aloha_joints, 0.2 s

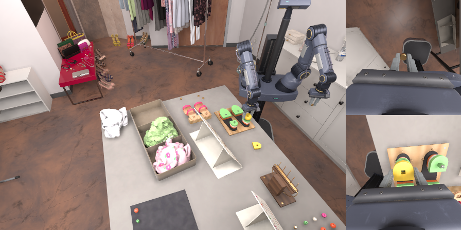R joints -6 34 -1 109 -29 43 -3, 439 -184 107, 0 0 -100, 50 -87 0, 55. L joints -69 28 -84 120 10 52 -21, 352 247 205, 0 0 -100, -2 -100 0, 18. Torso joints 557. Base. Camera 1583 -456 1241, -68 -19 -71, -20 98 -7
[-1.198, 0.487, -1.466, 2.094, 0.183, 0.913, -0.360, 0.17, -0.097, 0.589, -0.018, 1.897, -0.509, 0.750, -0.046, 0.50, 0.557, 0.000, 0.000, 0.000]

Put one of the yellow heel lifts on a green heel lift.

[-1.199, 0.487, -1.467, 2.094, 0.183, 0.914, -0.360, 0.00, -0.094, 0.608, -0.025, 1.900, -0.517, 0.726, -0.040, 0.41, 0.557, 0.000, 0.000, 0.000]
